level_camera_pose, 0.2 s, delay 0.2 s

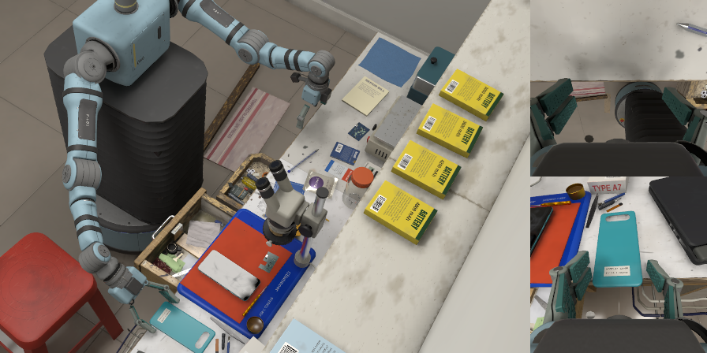R -102 1718 717, 73 58 -36, -52 12 -85, 83. L 307 1699 1398, 0 100 0, -53 0 -85, 120. Camera 1739, 8 83 56, 100 -10 0
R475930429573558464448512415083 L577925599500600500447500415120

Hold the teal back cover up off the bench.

R475930430573559464448513415068
